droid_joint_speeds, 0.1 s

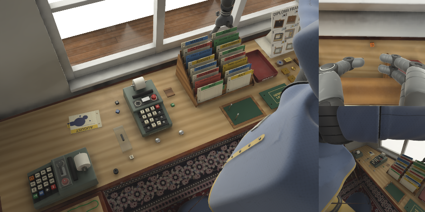R joints 85 72 -116 67 -68 13 -151, 606 -839 142, -12 7 -99, -53 -85 0, 35, tips 0 -30 159, 15 28 161, -15 27 160. Torso joints 906. Base. Camera 177 454 1357, 30 -45 -84, -80 -60 3

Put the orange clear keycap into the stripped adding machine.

[-0.43, -0.22, 0.00, -0.31, 0.38, 0.14, 0.01, 0.77, 0.000, 0.000, 0.000, 0.000, 0.000, 0.000, 0.000, 0.000, 0.000, 0.000, 0.000, 0.000, 0.00]
